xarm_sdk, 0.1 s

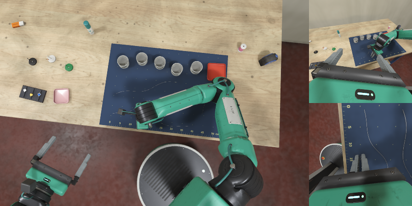R 465 -159 20, 13 16 -98, 73 -68 -1, 8. L 516 59 349, 31 -82 -49, -95 -27 -14, 110. Camera 355 -161 1005, 11 -10 -99, -72 -69 -1
right.set_servo_cartesian([465.1, -159.0, 19.7, -179.6, -11.9, 47.0])
right.set_gripper_position(62)
left.set_servo_cartesian([516.3, 58.9, 348.8, -163.5, -59.4, -88.3])
left.set_gripper_position(850)

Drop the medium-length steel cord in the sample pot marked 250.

right.set_servo_cartesian([464.6, -159.1, 15.8, -179.6, -11.9, 47.0])
right.set_gripper_position(70)
left.set_servo_cartesian([516.7, 58.8, 348.6, -163.5, -59.4, -88.4])
